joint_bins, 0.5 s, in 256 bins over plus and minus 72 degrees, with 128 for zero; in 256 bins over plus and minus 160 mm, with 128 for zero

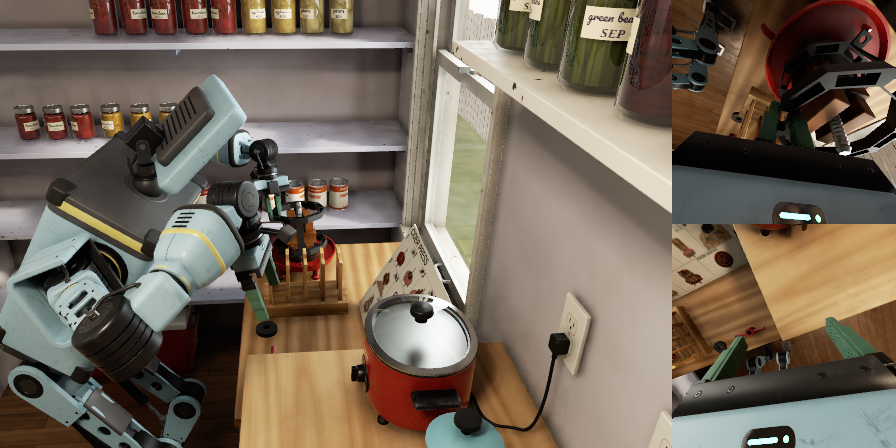R joints 146 53 -81 120 -76 102 -111, 443 -234 370, 26 0 -97, 0 -100 0, 110. L joints 125 109 -89 127 -76 79 136, 332 455 194, 18 -27 -95, 87 48 3, 16. Torso joints 340. Base. Camera 638 -1146 1004, -6 89 -46, 100 8 1

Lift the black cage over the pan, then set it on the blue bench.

128 128 128 128 128 128 128 255 125 122 131 129 122 135 137 19 128 128 128 128
